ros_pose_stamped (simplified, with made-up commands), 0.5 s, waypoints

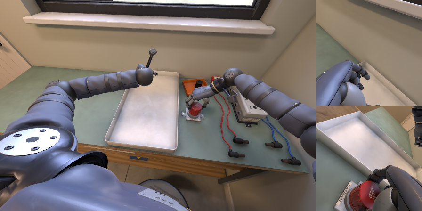R 558 24 77, 1 -1 -100, -35 94 -1, 50, tips 14 15 124, 24 80 125, 6 79 125, -10 40 63, -21 40 57. L 620 328 170, 77 -14 -62, -18 -98 0, 40, tips 15 -9 125, 15 -84 125, 6 -44 74, -10 -40 66, -21 -40 59. Base. Head 26 51. Camera 118 34 577, 56 28 -78, 44 -90 0
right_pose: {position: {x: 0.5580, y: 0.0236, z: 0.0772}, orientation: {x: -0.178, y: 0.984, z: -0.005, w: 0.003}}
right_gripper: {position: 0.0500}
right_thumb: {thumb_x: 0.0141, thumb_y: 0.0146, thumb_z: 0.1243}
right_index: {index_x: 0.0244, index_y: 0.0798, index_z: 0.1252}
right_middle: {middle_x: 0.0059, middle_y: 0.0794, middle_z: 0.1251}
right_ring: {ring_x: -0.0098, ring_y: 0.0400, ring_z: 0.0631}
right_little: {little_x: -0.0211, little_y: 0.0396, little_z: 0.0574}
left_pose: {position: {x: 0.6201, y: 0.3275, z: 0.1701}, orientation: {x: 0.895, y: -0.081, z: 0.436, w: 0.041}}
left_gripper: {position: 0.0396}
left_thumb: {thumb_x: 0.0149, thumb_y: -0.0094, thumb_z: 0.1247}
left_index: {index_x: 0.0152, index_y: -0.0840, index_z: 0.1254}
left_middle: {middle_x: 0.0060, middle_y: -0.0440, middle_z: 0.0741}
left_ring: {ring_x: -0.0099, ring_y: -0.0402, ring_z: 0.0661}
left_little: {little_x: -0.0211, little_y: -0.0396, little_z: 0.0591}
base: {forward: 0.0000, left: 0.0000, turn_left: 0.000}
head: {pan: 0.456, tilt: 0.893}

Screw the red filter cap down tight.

right_pose: {position: {x: 0.5584, y: 0.0237, z: 0.0770}, orientation: {x: 0.205, y: 0.979, z: 0.000, w: 0.003}}
right_gripper: {position: 0.0349}
right_thumb: {thumb_x: 0.0185, thumb_y: 0.0474, thumb_z: 0.1162}
right_index: {index_x: 0.0223, index_y: 0.0611, index_z: 0.1223}
right_middle: {middle_x: 0.0054, middle_y: 0.0616, middle_z: 0.1211}
right_ring: {ring_x: -0.0097, ring_y: 0.0399, ring_z: 0.0592}
right_little: {little_x: -0.0207, little_y: 0.0396, little_z: 0.0545}
left_pose: {position: {x: 0.6202, y: 0.3275, z: 0.1703}, orientation: {x: 0.896, y: -0.081, z: 0.436, w: 0.041}}
left_gripper: {position: 0.0392}
left_index: {index_x: 0.0145, index_y: -0.0846, index_z: 0.1252}
left_middle: {middle_x: 0.0060, middle_y: -0.0440, middle_z: 0.0742}
left_ring: {ring_x: -0.0099, ring_y: -0.0402, ring_z: 0.0656}
left_little: {little_x: -0.0208, little_y: -0.0396, little_z: 0.0591}
base: {forward: -0.0001, left: 0.0000, turn_left: -0.001}
